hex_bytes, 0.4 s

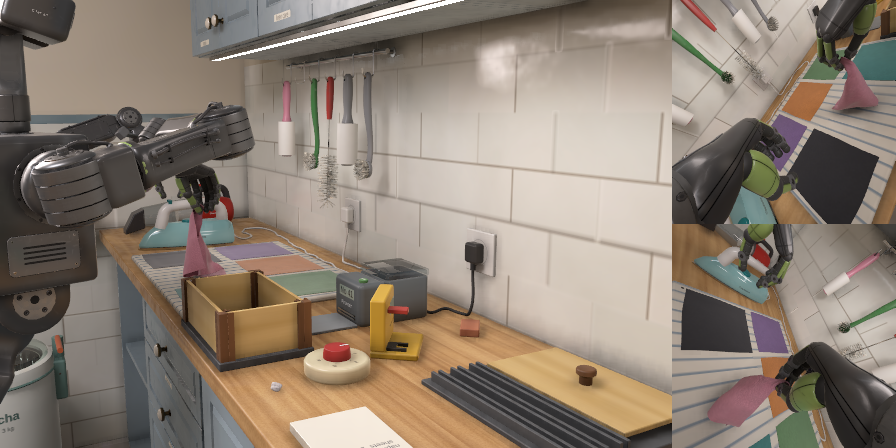R -326 230 1551, 23 97 7, 27 -14 95, 0, tips 16 46 121, 21 57 125, 4 57 124, -12 53 122, -28 55 110. L -442 215 1755, 4 100 1, -100 4 5, 30, tips 15 -24 124, 21 -69 125, 4 -70 125, -12 -70 122, -28 -72 109. Base. Camera 406, 0 17 99, 100 1 0

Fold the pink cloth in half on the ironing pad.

70583E6EC7F57FE80FFFF800800800800800800800800800800800800800800800800800800800800800AE9800800800800800800800800800800800800800800800800800800
